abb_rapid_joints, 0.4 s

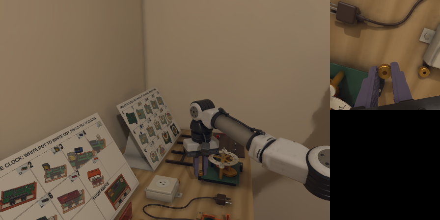R joints -54 70 77 87 -69 -101 21, 798 120 866, 0 1 -100, 76 65 1, 18. Torso joints 665. Base. Camera 570 791 1305, 45 -84 -29, -88 -47 -2
MoveAbsJ [-54.1,70.3,76.9,86.5,-68.7,-101.4,21.2], vmax, fine, tool0;
g_MoveTo 18.4;
Set_torso [665.4];
Set_base [0.0,0.0,0.0];

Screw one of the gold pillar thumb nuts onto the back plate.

MoveAbsJ [-55.3,73.1,78.7,90.7,-72.8,-101.3,-1.0], vmax, fine, tool0;
g_MoveTo 10.6;
